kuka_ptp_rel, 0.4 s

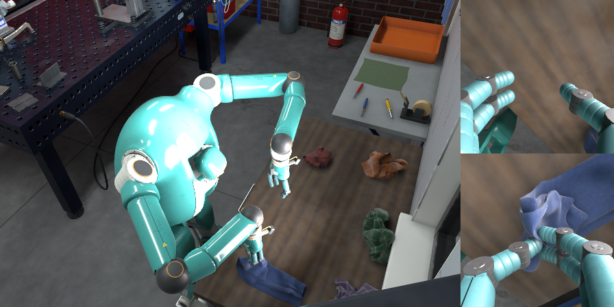R joints 66 56 -68 118 75 -85 110, 368 -163 854, -1 1 -100, 81 -59 -1, 0, tips 0 -3 141, 12 8 145, -12 8 144. L joints 86 52 -77 118 -93 83 44, 367 106 926, 0 0 -100, 76 -65 0, 49, tips 0 34 145, 12 -33 147, -12 -33 147. Torso joints 487. Base. Camera 658 -836 2078, -33 63 -70, 91 42 -4

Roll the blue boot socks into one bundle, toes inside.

R: PTP_REL {A1 1.18, A2 0.89, A3 0.48, A4 -5.87, A5 4.21, A6 0.63, A7 -17.81}
L: GRIP(50.0)
